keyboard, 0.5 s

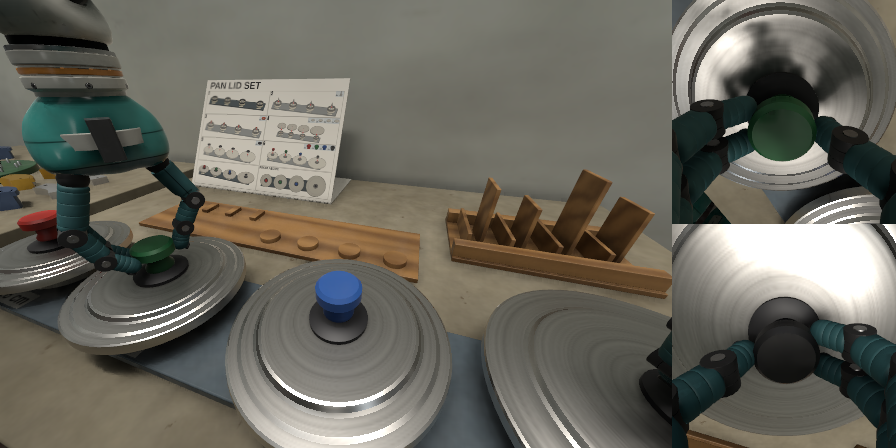R 238 148 77, 0 100 0, -99 0 -16, 31, tips 0 -25 145, 12 24 146, -12 24 147. L -201 150 220, 0 100 1, 72 -1 69, 31, tips 0 25 145, 12 -24 146, -12 -23 147. Base. Head 19 29. Camera 233, 0 48 87, 100 0 0

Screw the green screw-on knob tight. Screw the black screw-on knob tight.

R> s1 e58 x15 L> s2 e58 j1 x15
